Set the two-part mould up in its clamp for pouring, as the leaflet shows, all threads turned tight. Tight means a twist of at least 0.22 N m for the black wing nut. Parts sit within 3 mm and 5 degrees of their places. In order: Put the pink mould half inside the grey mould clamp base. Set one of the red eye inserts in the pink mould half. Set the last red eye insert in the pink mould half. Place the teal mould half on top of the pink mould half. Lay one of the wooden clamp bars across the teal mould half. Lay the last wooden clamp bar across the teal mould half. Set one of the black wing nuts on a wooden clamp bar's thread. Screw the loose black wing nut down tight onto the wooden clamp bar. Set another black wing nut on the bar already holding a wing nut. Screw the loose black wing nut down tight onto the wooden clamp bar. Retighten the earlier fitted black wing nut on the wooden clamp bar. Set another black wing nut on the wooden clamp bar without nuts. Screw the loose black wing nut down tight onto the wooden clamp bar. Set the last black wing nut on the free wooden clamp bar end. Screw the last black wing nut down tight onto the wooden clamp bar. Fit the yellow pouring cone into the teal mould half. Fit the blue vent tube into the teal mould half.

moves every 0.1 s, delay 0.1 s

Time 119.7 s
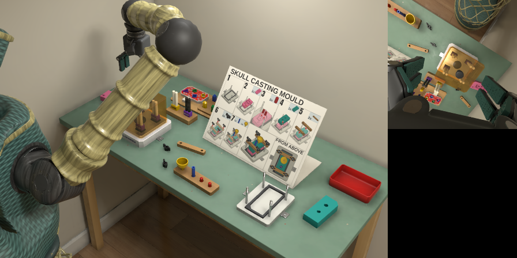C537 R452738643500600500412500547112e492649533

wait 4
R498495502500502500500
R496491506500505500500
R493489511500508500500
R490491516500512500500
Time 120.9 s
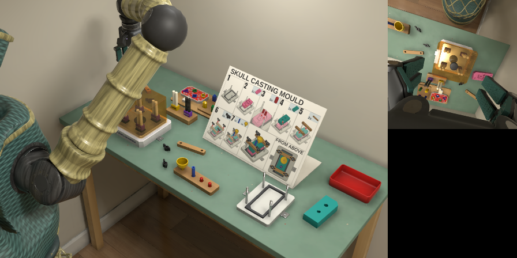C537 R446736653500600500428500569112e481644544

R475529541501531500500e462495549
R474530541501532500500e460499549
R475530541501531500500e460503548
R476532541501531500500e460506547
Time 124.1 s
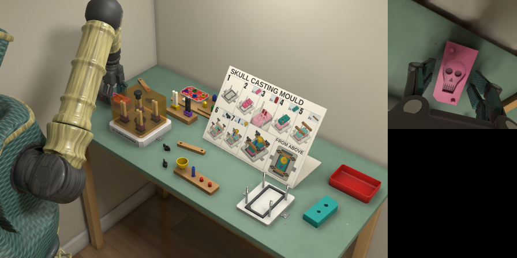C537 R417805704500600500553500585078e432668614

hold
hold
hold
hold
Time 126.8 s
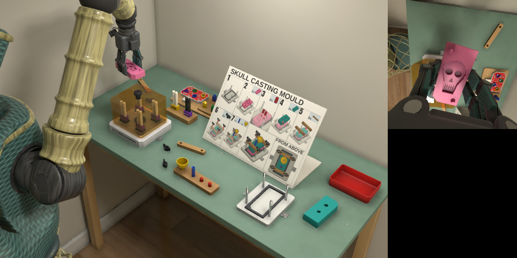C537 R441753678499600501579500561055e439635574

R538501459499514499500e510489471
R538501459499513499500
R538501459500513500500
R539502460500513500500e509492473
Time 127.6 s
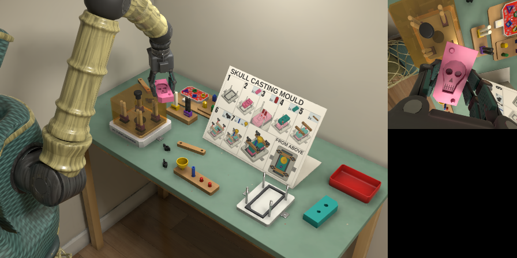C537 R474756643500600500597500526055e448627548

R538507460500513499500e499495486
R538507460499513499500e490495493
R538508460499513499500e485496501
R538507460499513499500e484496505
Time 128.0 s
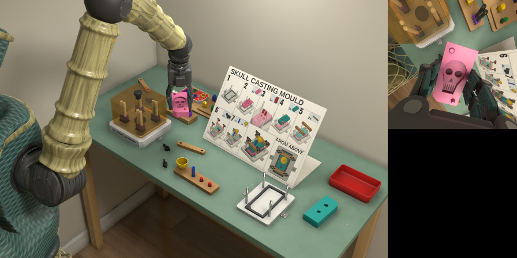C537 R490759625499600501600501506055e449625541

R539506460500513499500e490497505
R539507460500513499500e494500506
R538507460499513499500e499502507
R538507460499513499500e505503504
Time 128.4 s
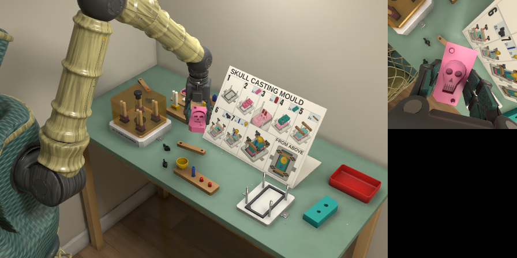C537 R507763607499600501599501487055e445624542

R539507461499513499500e505504508
R539507460500513500500e509505507
R538507460500513500500e515506500
R538508460499513499500e516507503
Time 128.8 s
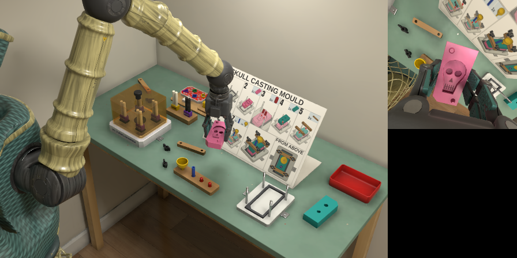C537 R523766590499600501595501467055e449626543

R539508460499513499500e515509509
R539507461499513499500e519509505
R538507460499513499500e523510497
R538507460500513499500e525510493
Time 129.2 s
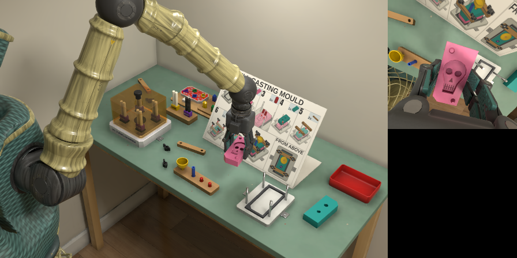C537 R539770573499600500586501450055e457629543

R537509461500512500500e526511492
R532509467499509500500e525511492
R526510473499505499500
R517511482
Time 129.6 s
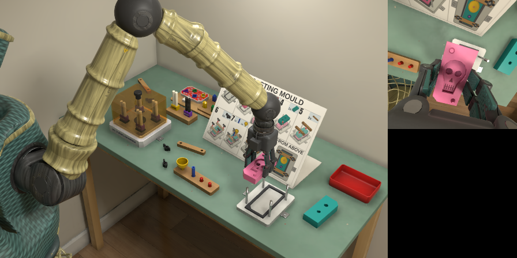C537 R555774556499600500577501436055e468634539

R510511489
R505508495
R503504497
R501501499
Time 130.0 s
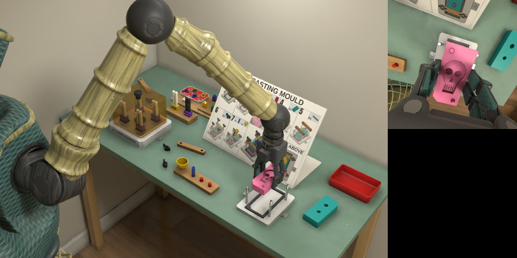C537 R560779550500600500575500434055e474637537

hold
hold
hold
hold
hold
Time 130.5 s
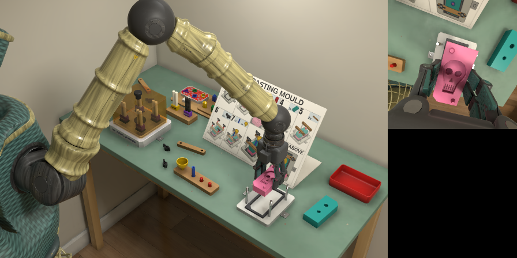C537 R561780550500600500576500435055e475637537

R499498501
hold
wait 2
R500503501
R499509501
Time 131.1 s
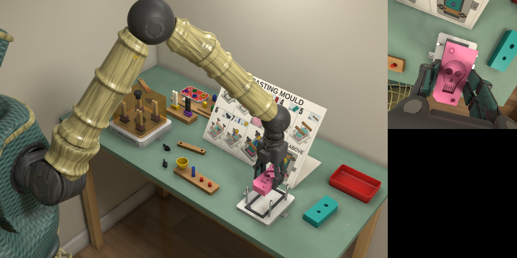C537 R561779550500600500576500435055e475637537

R499517501
R499524502500499500500
R500528501e518513501
R500529501e518514499
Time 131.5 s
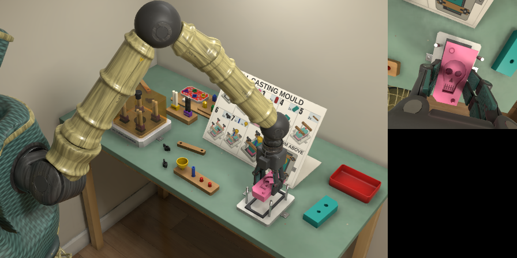C537 R561788551500600500576500435055e479640539

R499525500e515512500
R499518500
R499511500
R499507500
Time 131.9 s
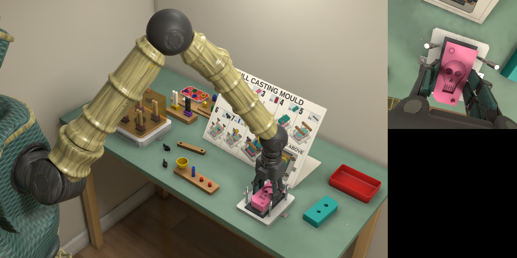C537 R561798551500600500576500435055e485646539

R499505500
R499504500
R499504501
R499503501
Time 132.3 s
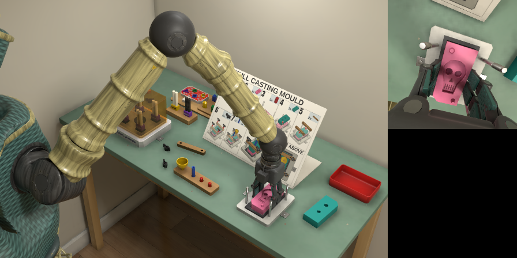C537 R561801551500600500576500435055e487647540

R500501500
hold
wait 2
R499500500500500500511
hold
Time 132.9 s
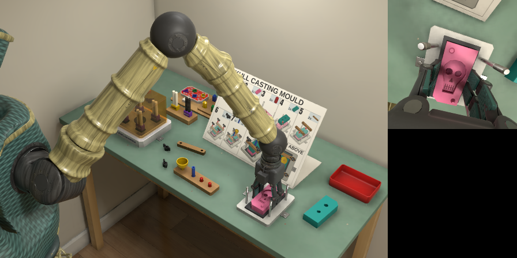C537 R561802551500600500576500435055e488648540

hold
hold
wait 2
R500495500
R500489500
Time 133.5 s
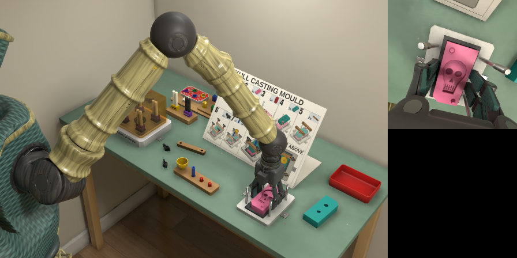C537 R560802551500600500576500435067e488648540

R499484501
R497481501500499500500
R493479502500495500500
R488476503500491500500e482484490
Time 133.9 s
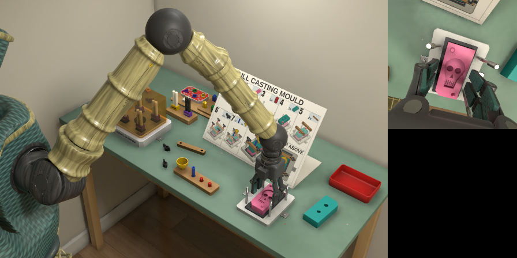C537 R560796551500600500577500436067e484645539

R482469505500487500500e476479487
R477466506500484500500e472477486
R475471508500483500500e473480486
R473481508499482500461e478485486
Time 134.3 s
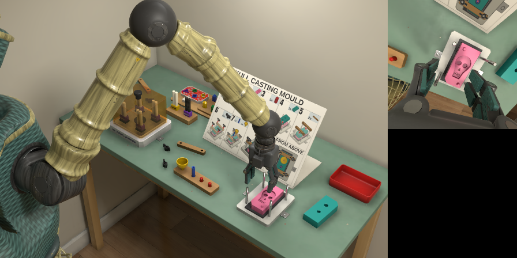C537 R554784553500600501587500451067e474636534

R470489510499479500500
R466494511500477501500
R463500511500476501500
R463508511500476500500
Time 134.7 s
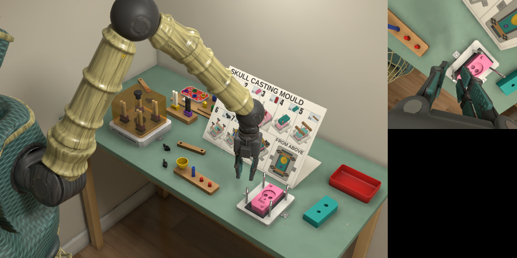C537 R541778557500600500598500479027e465630528

R464516512500476500500e499498492
R466521511500477501500e505501494
R469523510500479501500e508504498
R473522508500483500500e508505502
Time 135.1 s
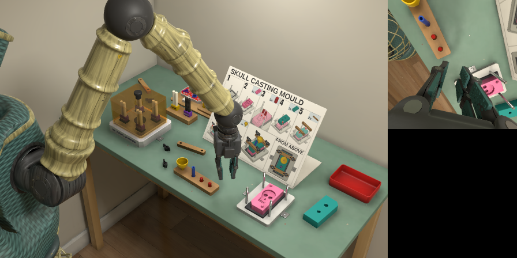C537 R525784562500600500599500515028e464629526

R480518506500489500500
R487514504500494500500
R492509503
R496505502
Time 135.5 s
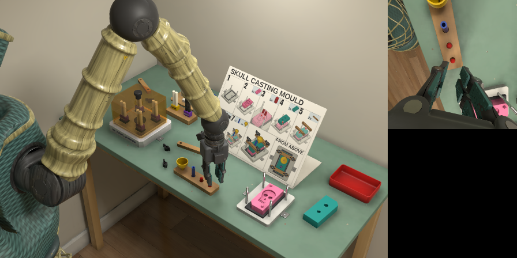C537 R517792565500600500594500533028e466631528

hold
R499500500
hold
hold
R499505500
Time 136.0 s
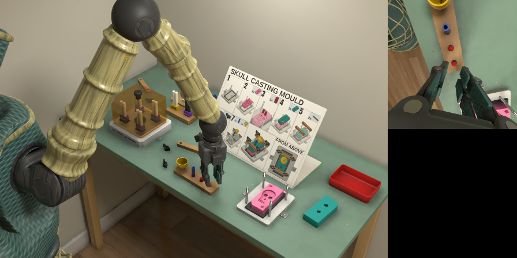C537 R516793565500600500594500533028e467631529

R500511499
R500516499
R500517500
R499513500
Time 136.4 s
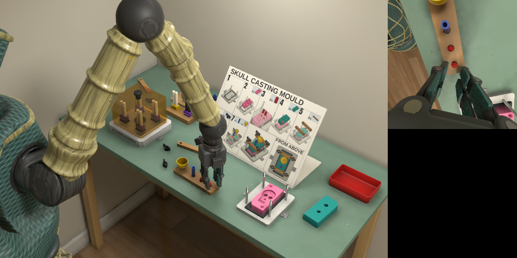C537 R516797565500600500594500533028e470633532

R499507500
hold
R500500500
R500500500500499500480
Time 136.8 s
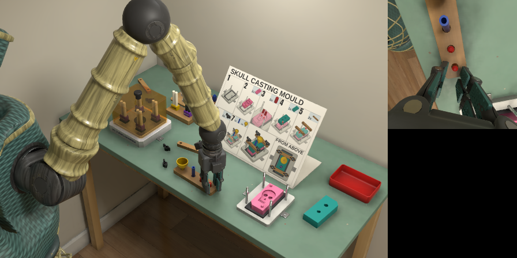C537 R515801565500600500594500533028e472635534

hold
hold
hold
hold
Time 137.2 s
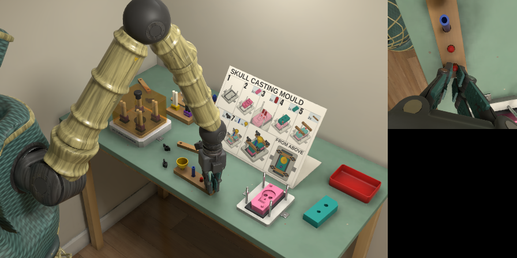C537 R515801565500600500594500534011e473635534

R500500500500500500496
R500500500500500500504
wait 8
R500495500
R500490499
R503485499
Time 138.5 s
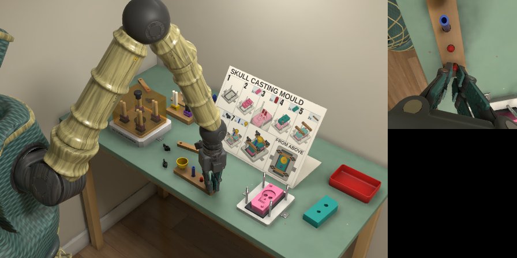C537 R516800565500600500594500534011e472635533

R507481498e493493484
R514475495
R520470493
R527471491
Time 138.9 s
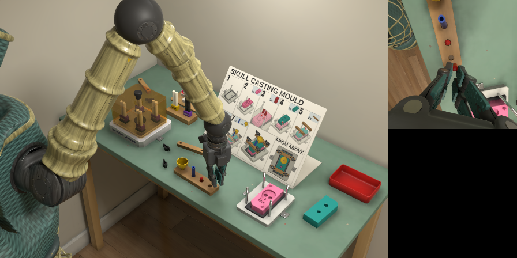C537 R520791563500600500594500534011e469632527

R531475490
R533480490
R534485489e504502497
R535490489e507504505
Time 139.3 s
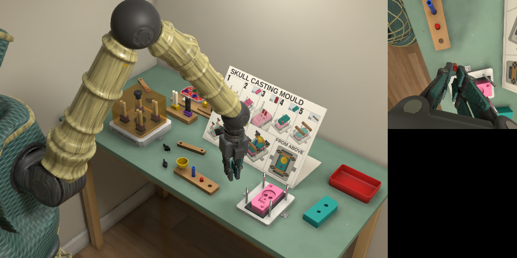C537 R534781559500600500594500534011e468630519

R537495488e510507511
R537501488e516511507
R537507488e523514500
R532515489e526516499
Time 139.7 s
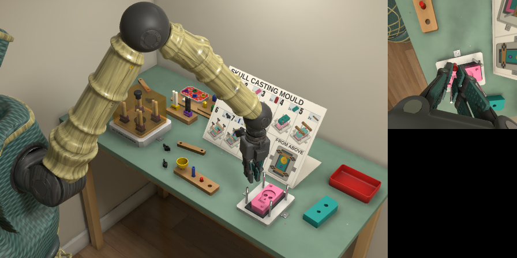C537 R549780554499600500594501534011e473634521

R527520491
R519520494
R513515496
R507508498
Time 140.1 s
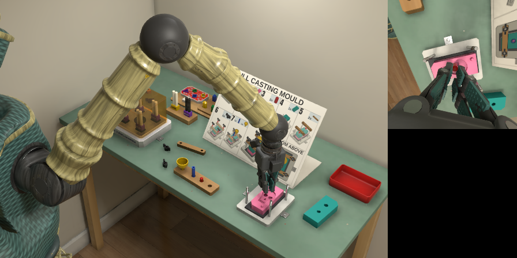C537 R560788550499600500594501534011e483641520

R503504499
hold
hold
hold
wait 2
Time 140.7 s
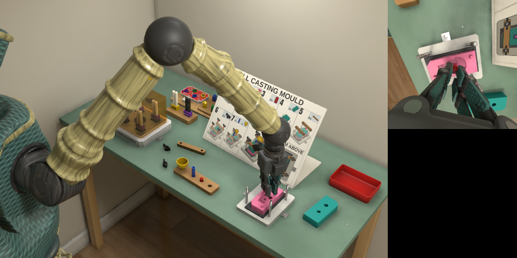C537 R562790550500600500594500534011e486643521

hold
R499499501
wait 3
R500503500
R500507500
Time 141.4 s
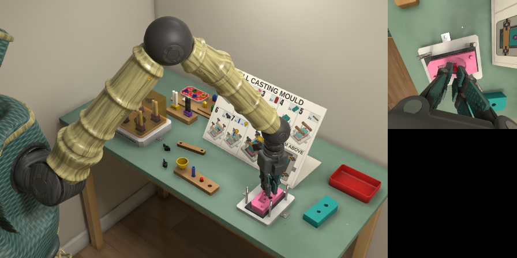C537 R562790550500600500594500534011e486643521

R500510500
R499510500
R499508501
R499506501
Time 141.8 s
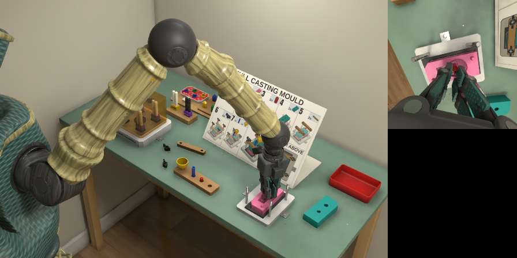C537 R562794550500600500594500534011e488644522

R500505500
R500505500
R499504500
R499503500
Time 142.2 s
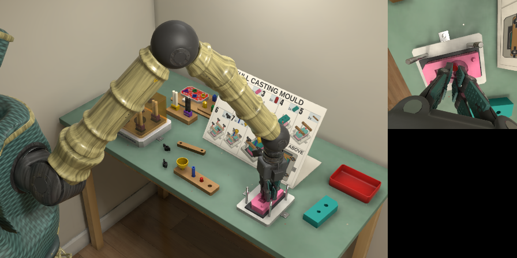C537 R562797550500600500594500534011e489646523

hold
hold
hold
R499499500500500500510
R499499500500500500508
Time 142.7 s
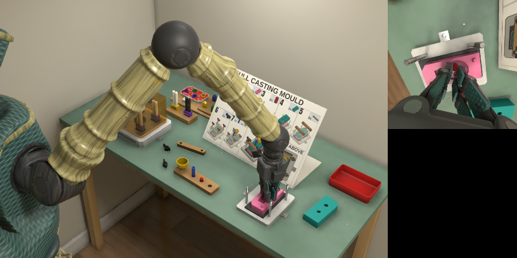C537 R562797550500600500594500534011e490646523

hold
hold
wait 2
R499495500
R499490500
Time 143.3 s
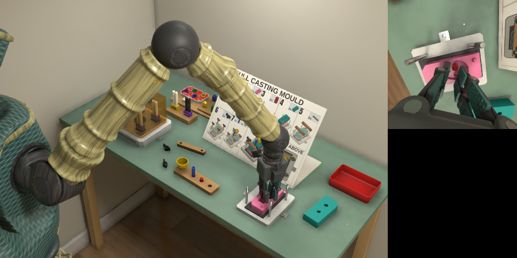C537 R562797550500600500594500534019e490646523

R496485502e492493494
R492481503e487489494
R486475505
R481470508
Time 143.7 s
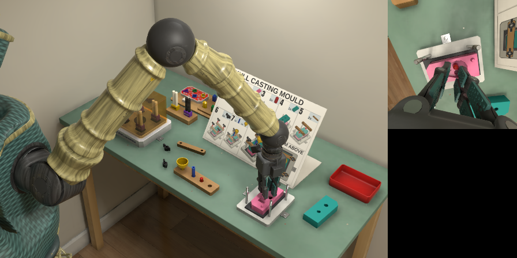C537 R560792550500600500594500534019e486643521

R477471510
R475478509
R476487509
R476493510500500501509e484490501
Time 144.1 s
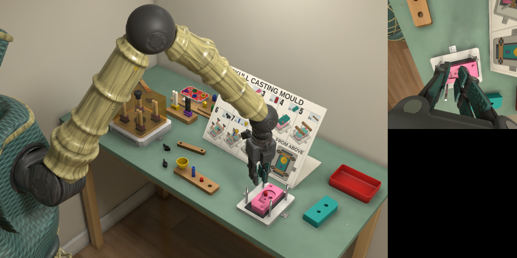C537 R551780554500600500594500534019e475635522

R469498513e484491503
R462502515
R456509517
R454513519
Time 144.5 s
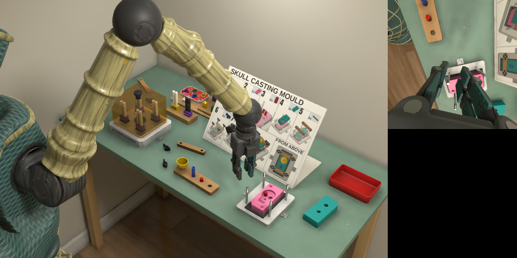C537 R538779559500600500594500534028e467631525

R454516519e486495517
R456516517e488497515
R462516514e492499515
R470515512
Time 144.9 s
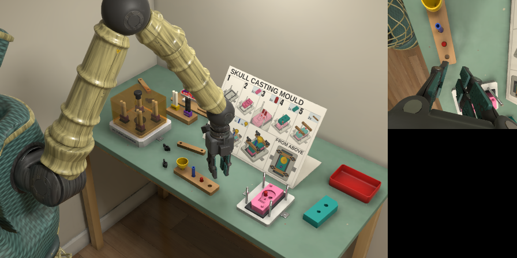C537 R519786567500600500594500534028e460628533

R480514509
R488512505
R493508503
R496505502
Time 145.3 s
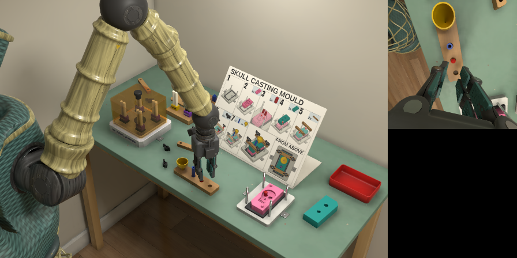C537 R509792571500600500594500534028e459629539

hold
hold
hold
hold
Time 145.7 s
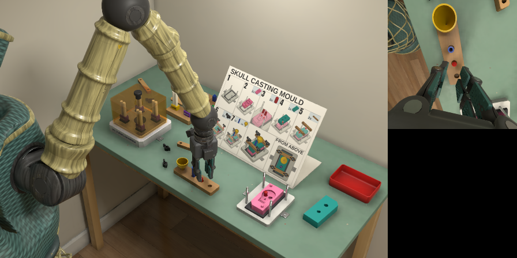C537 R508793571500600500594500534028e460630540

hold
R500500499
hold
hold
hold
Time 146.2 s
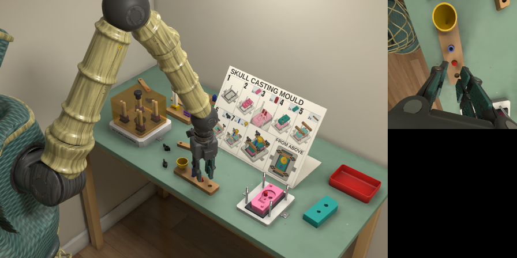C537 R509793571500600500594500534028e460630540

R499505500
R500511500
R500516500
R500517501
R499513500
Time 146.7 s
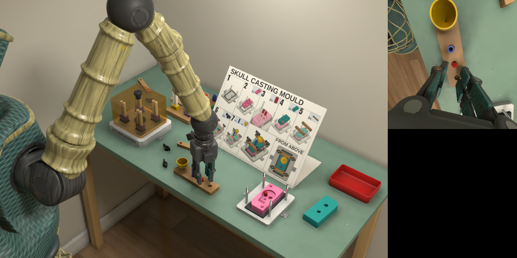C537 R509797571500600500594500534028e463632542

R500507500
R500503500
hold
hold
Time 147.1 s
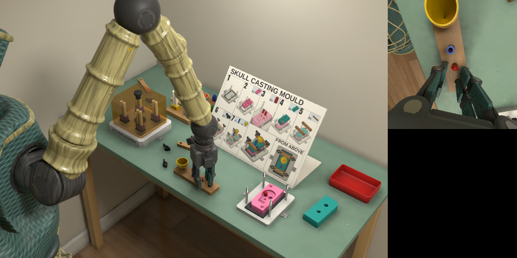C537 R509801571500600500594500534028e466634544

R499499500500500500480
hold
hold
hold
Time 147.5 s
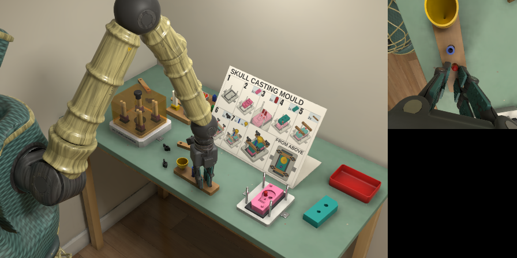C537 R509801571500600500594500534011e466634544

hold
R500500500500500500496
hold
hold
R499495500
